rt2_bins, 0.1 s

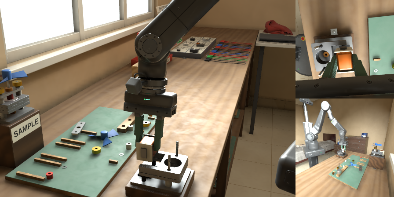R 407 305 111, -6 16 -98, 94 34 0, 34. Base. Camera -18 809 466, 61 -72 -35, -76 -65 0

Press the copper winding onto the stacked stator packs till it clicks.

0 128 128 126 128 128 128 255 128 128 128
